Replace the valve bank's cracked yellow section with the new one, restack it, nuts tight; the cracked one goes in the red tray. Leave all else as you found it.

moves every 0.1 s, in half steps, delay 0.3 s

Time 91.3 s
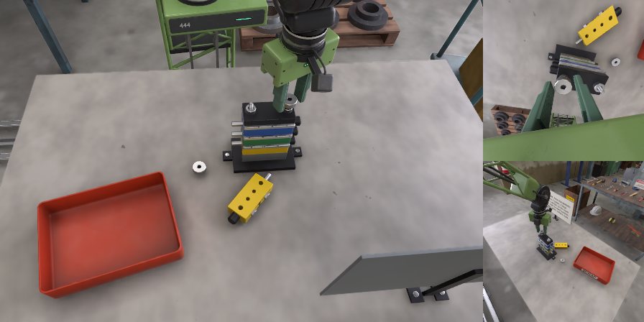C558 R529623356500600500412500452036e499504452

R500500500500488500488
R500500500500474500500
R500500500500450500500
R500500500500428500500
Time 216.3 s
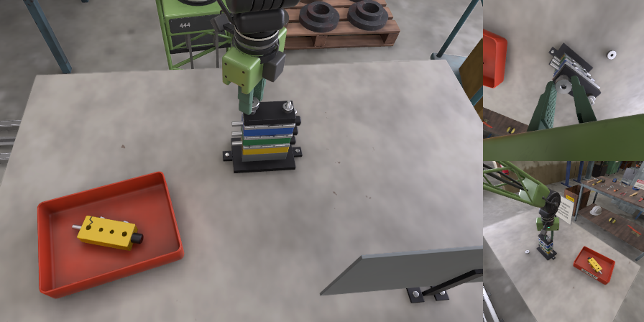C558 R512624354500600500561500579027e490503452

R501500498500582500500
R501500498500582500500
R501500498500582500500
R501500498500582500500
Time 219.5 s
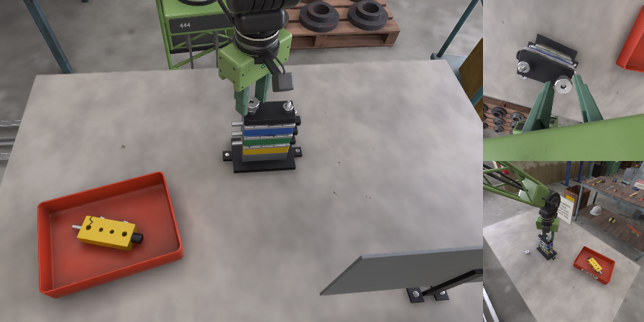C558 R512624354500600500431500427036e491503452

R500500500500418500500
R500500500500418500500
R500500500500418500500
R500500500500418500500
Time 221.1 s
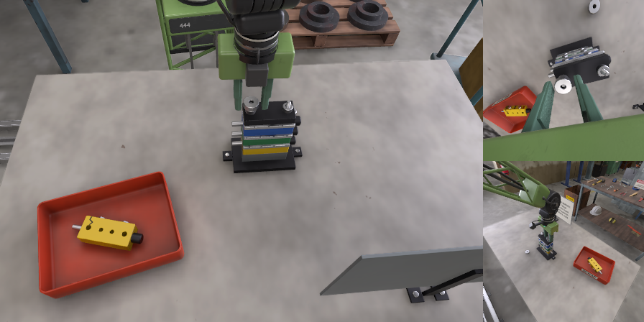C558 R512624354500600500599500513036e491503452

R500500500500418500500
R500500500500418500500
R500500500500418500500
R500500500498418499500
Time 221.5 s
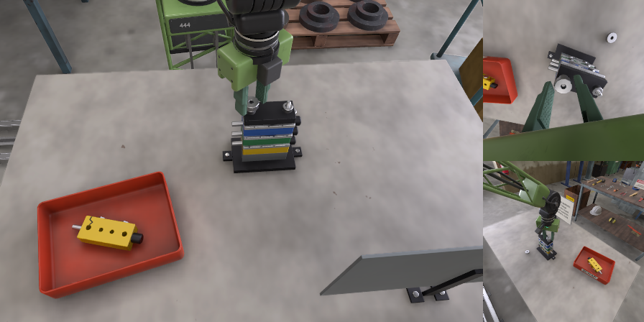C558 R512624354500600500573500568036e491503452

R500500500498418499500
R498500499500420500500
R498500499500420500500
R500500500500418500500
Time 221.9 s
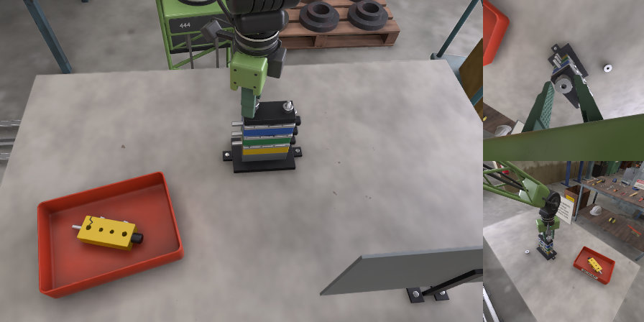C558 R512624354500600500521500598036e491503452

R502500501500418500500
R500500500500418500500
R500500500500418500500
R500500500500418500500
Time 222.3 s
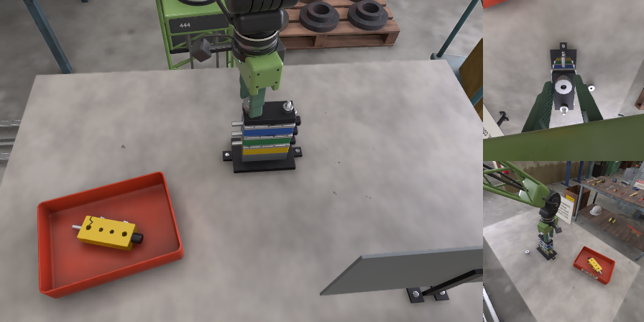C558 R512624354500600500461500592036e490503452

R500502500500418500500
R500500500500418500500
R500498500498418499500
R500500500498424499500
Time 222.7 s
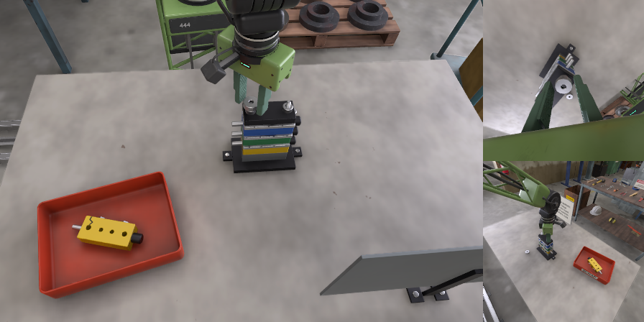C558 R512624354500600500415500553036e491503452

R500500500500452500500
R500500500
hold
R500500500500500500500
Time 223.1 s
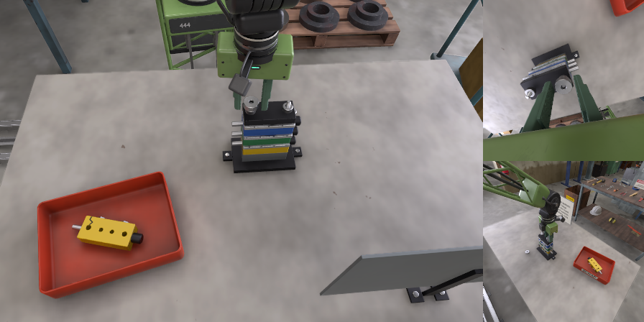C558 R512624354500600500400500499036e490503452

hold
R500500500500502500488
R500500500500512500500
R500500500500526500500
R500500500500550500500
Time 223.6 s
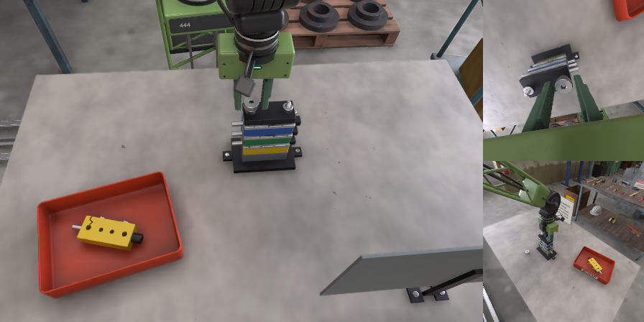C558 R512624354500600500400500495036e491503452

R500500500500570500500
R500500500500580500500
R500500500500582500500
R500500500500582500500
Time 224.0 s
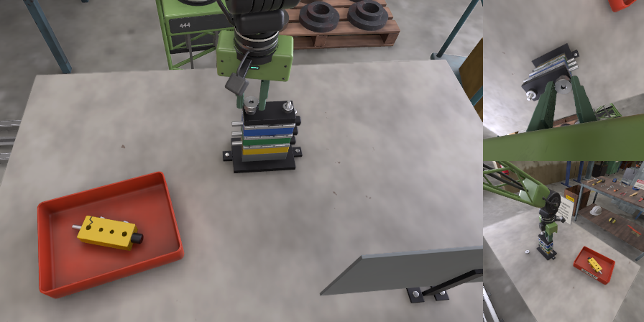C558 R512624354500600500401500516028e490503452

R500500500500582500500
R500500500500582500500
R500500500500582500500
R500500500500582500500
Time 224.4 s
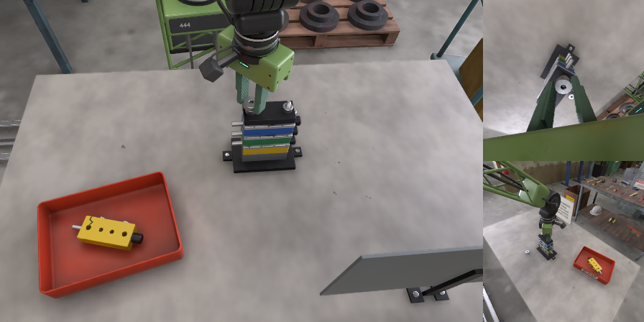C558 R512624354500600500428500569027e490503452

R500500500500582500500
R500500500500582500500
R500500500500582500500
R500500500500582500500
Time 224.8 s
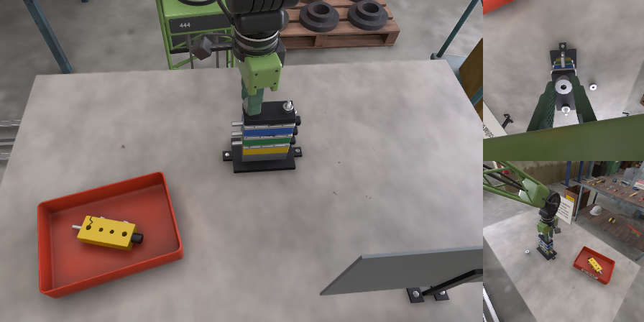C558 R512624354500600500481500598027e490503452

R500500500500582500500
R500500500500582500500
R500500500500582500500
R501500498500582500500
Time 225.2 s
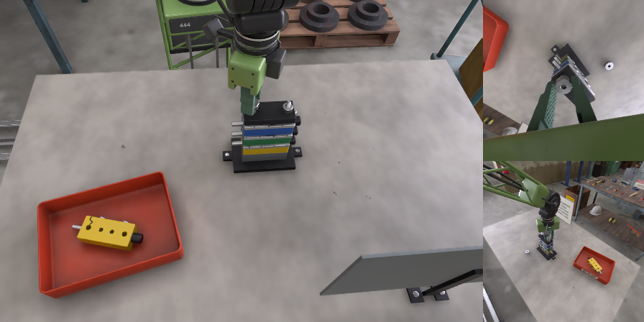C558 R512624354500600500541500591027e491503452

R501500498500582500500
R500500500500584500500
R500500500500584500500
R500500500500582500500
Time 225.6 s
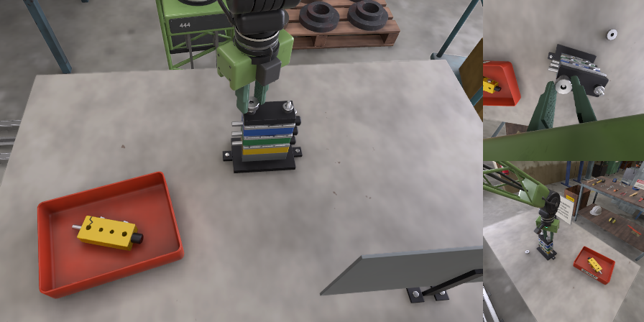C558 R512624354500600500586500551027e491503452

R500500500500582500500
R500500500500582500500
R500500500498582499500
R500500500498584499500
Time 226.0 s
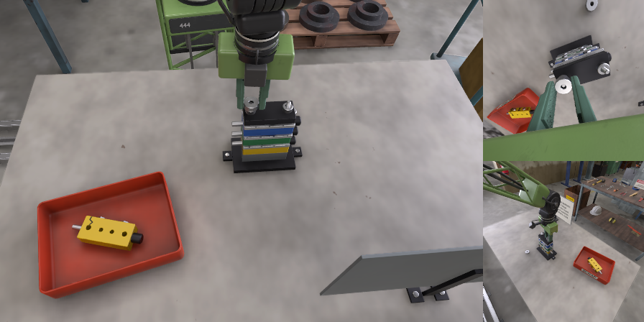C558 R512624354500600500600500492027e491503452

R500500500500584500500
R500500500500584500500
R500500500500584500500
R500500500500582500500
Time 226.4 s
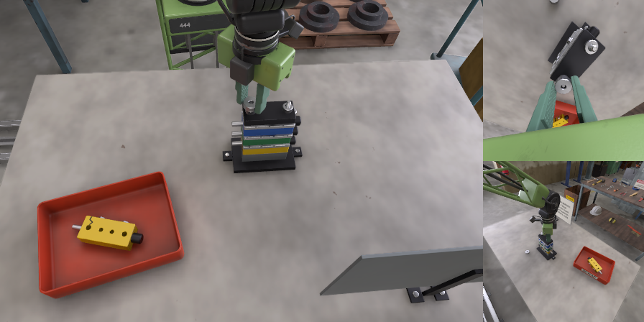C558 R512624354500600499577500436028e491503452

R500500500500584500500
R500500500500584500500
R500500500500582500500
R500500500500584500500
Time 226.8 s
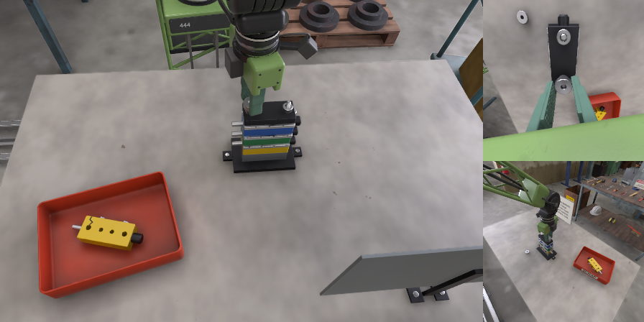C558 R512624354500600500526500404028e491503452

R500500500500584500500
R500500500500584500500
R500500500500582500500
R500500500500584500500
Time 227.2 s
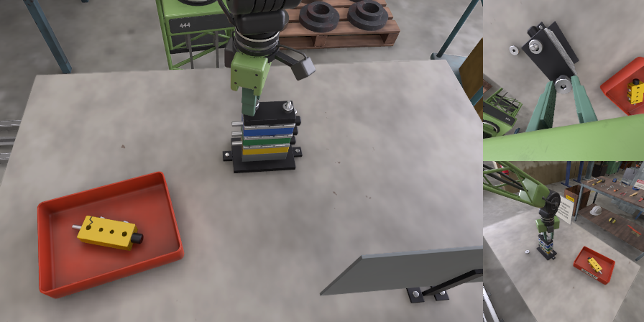C558 R512624354500600500466500406028e491503452

R500500500500578500500
R500500500500548500500
R500500500500518500500
hold
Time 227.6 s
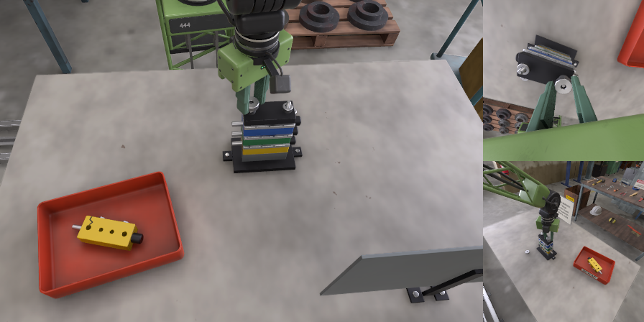C558 R512624354500600500418500443028e491503452

hold
R500500500500490500510
R500500500500476500508
R500500500500452500500
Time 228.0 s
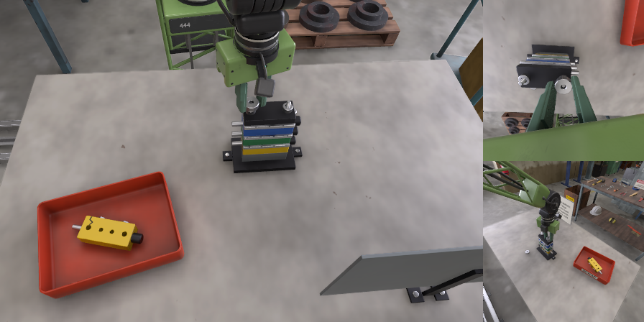C558 R512624354500600500408500462028e491503452

R500500500500430500500
R500500500500420500500
R500500500500418500500
R500500500500418500500
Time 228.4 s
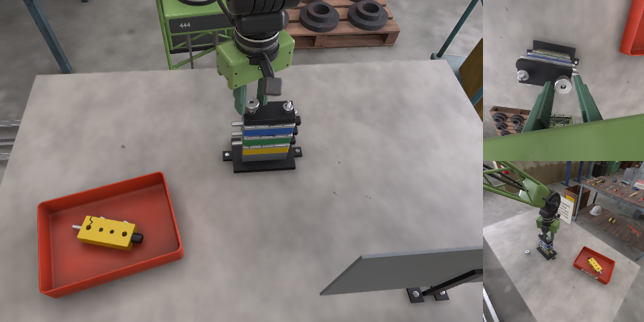C558 R512624354500600500417500445036e491503452

R500500500500418500500
R500500500500420500500
R500500500500420500500
R500500500500418500500
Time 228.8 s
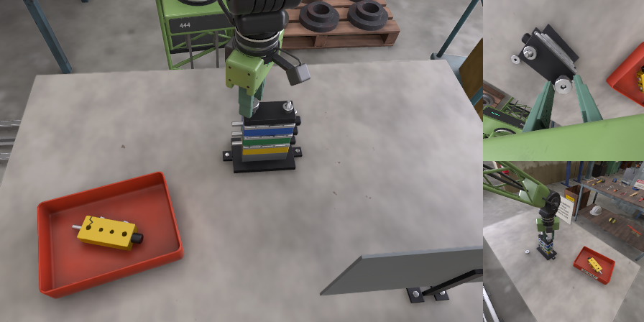C558 R512624354500600500463500407036e491503452

R500500500500418500500
R500500500501418498500
R500500500501420498500
R500500500500420500500
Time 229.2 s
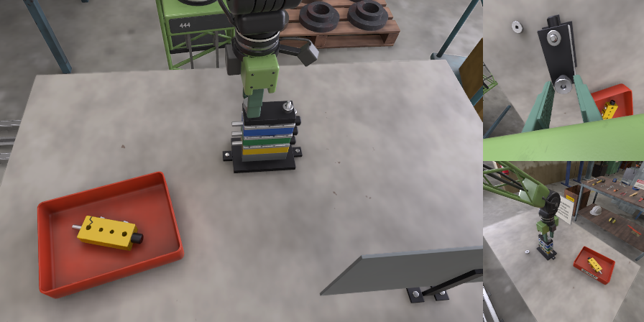C558 R512624354500600500523500403036e491503452

R500500500500418500500
R500500500500418500500
R498500499500418500500
R500500500500418500500
